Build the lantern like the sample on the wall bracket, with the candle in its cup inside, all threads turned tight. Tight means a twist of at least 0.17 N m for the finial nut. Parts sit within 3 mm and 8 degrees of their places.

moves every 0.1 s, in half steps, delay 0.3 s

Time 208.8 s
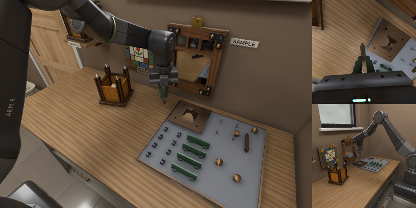C541 R504610389501600503600499503012e450502330

R405464583502514502500
R404464581502514502500
R404466579502512502500
R404468579502512502500
R410476576502512502500
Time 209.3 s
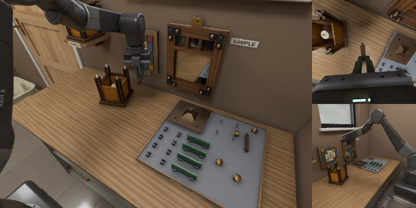C541 R478600412501600504599499488012e436501336

R427500562
R448520543500504500500
R474528522
R493526506
R501514496
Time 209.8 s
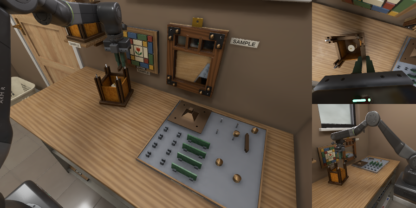C541 R457595430502600505598500479012e424506345

hold
hold
hold
hold
hold
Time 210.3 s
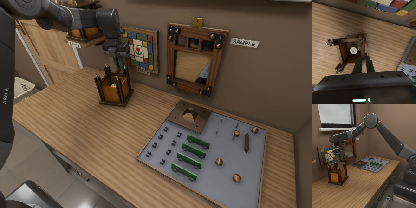C541 R453601433502600505598500478012e423509348

R502498498
R503498495
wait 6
R502508498
R502518498502498500500
R502524498
R500520498
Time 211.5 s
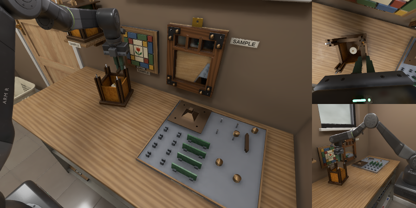C541 R454601433502600505598500478012e423509348

R500514498
R500510498
R501506496
R501502494
R501504494
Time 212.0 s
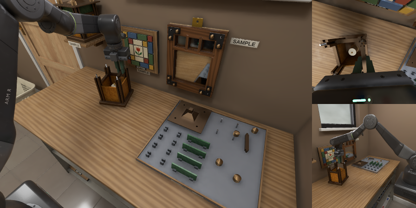C541 R454606433502600505598499479012e423511349

R499508496
hold
hold
hold
R502506498495500503500
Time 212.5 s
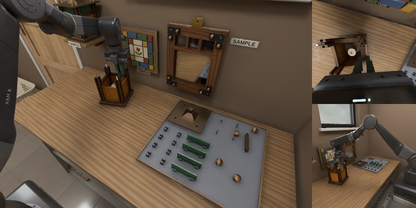C541 R454609432502600505598500479012e423511350

R502518498491500504500
R500534500492500502500
R500540500
R500536498
R501526496500500500500
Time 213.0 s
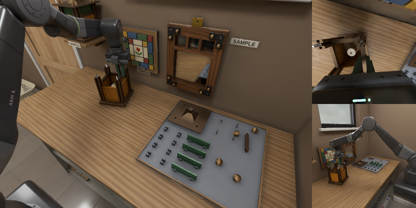C541 R454612433500600501598500479012e424514352

R502516498
R500512498
hold
hold
hold
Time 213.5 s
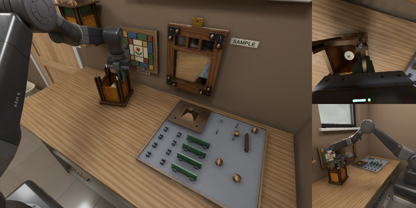C541 R454620433500600500598500479012e424518355

R502500498500500500511
hold
hold
hold
hold
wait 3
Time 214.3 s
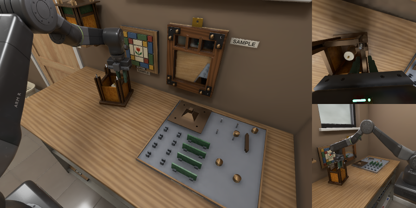C541 R454620433500600500598500479023e424519355

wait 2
R499480496
R501460496500500500497
R508434490500494500500
R522420477500486500500
R550432453500474500500
R575462429500466500500
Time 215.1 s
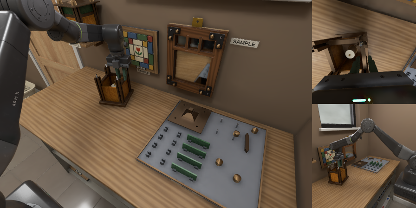C541 R454616433500600500598500479023e424517354

R591494416500460502500
R594512409500458500500
R593524407500460500500
R594526409500460498500
R596528411500458498500
